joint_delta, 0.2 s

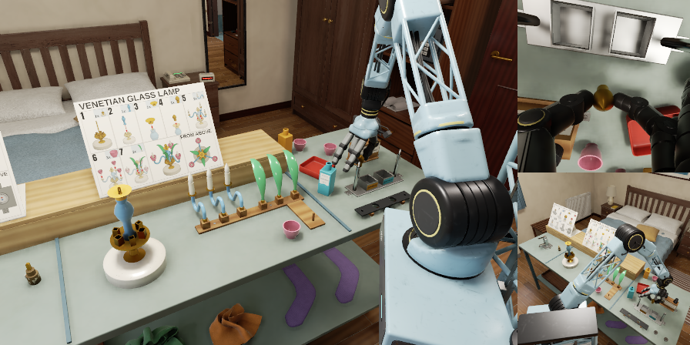R joints 65 42 -14 102 17 38 -138, 229 -655 931, 1 0 -100, 65 76 0, 23, tips 0 -25 175, 30 108 171, 0 21 177, -30 106 171. Torso joints 567. Base. Camera 283 652 1651, 22 -81 -54, -96 -27 1

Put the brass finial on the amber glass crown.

R484452496497473552506485t500509497i500500499m500485495r500493503 B500500500
